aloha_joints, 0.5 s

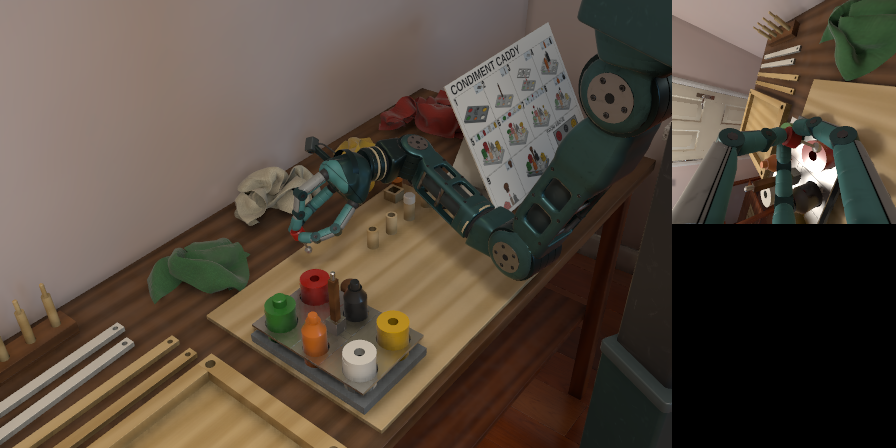R joints -16 16 92 97 -79 110, 412 341 174, -17 85 -50, 3 -50 -86, 13, tips 0 -6 146, 18 10 152, -15 9 151. Torso joints 665. Base. Camera -532 614 887, 76 -28 -59, -37 -93 -5
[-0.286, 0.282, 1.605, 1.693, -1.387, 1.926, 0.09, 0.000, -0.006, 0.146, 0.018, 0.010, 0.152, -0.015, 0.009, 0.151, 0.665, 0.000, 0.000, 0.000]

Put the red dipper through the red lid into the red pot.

[-0.263, 0.205, 1.438, 2.000, -1.515, 1.632, 0.00, 0.000, -0.005, 0.146, -0.003, -0.001, 0.141, 0.005, -0.001, 0.139, 0.665, 0.000, 0.000, 0.000]
